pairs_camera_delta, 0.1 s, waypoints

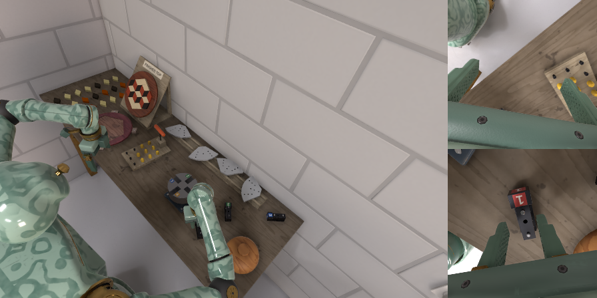R -97 292 979, -10 65 75, 97 -10 22, 38. L -478 30 976, -12 65 75, 11 -74 66, 110. Base. Camera 992, 10 -65 -75

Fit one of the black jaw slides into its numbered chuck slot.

R: position x=+2 y=+16 z=+17 rotation rx=+0.6 ry=-0.1 rz=+0.1 | L: position x=+0 y=-1 z=-1 rotation rx=+0.3 ry=+0.1 rz=-0.7
